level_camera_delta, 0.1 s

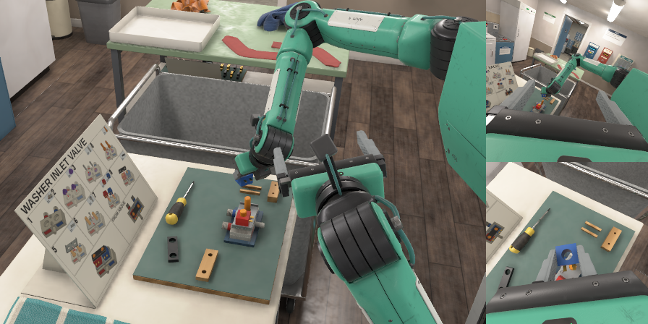R 35 857 1184, -30 79 54, 87 -1 49, 35. L 126 433 662, -8 7 99, 97 -21 9, 110. Base. Camera 1028, 2 57 82, 100 -4 0

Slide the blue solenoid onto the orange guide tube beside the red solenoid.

R504502493500448501494 L500500501500500500500 B500500500
